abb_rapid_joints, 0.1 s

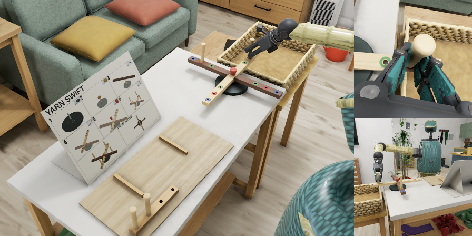R joints 116 62 57 86 96 40 11, 930 -518 98, 64 14 -75, 19 -98 -3, 16. Torso joints 493. Base. Camera -99 581 1051, 61 -41 -68, -55 -83 1
MoveAbsJ [116.0,62.4,56.5,85.6,96.4,40.0,11.4], vmax, fine, tool0;
g_MoveTo 16.0;
Set_torso [493.2];
Set_base [0.0,0.0,0.0];

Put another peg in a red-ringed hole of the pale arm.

MoveAbsJ [115.9,62.5,56.5,85.6,96.4,40.0,11.4], vmax, fine, tool0;
g_MoveTo 38.2;
Set_base [0.1,0.0,0.0];
